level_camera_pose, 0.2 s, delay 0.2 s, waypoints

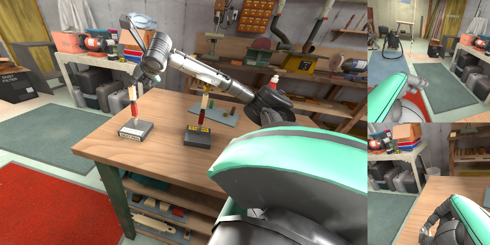R -170 178 496, -68 72 17, 26 1 96, 2, tips 16 34 125, 16 59 126, 7 44 69, -10 41 61, -21 40 55. L -345 86 112, 10 66 75, 95 15 -27, 96, tips 15 12 123, 21 -106 124, 4 -106 125, -13 -107 122, -28 -104 102. Base. Head -52 30. Camera 1321, 5 56 83, 100 -9 0
R457544374432572517526501596002t500500500i500500500m500500500r500500500l500500500 L414522278510566575595515473096t500500500i500500500m500500500r500500500l500500500 B500500500 E500500

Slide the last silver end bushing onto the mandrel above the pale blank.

R457544374432571518527502596008t500495500i499506500m500500501r500499501l500500501
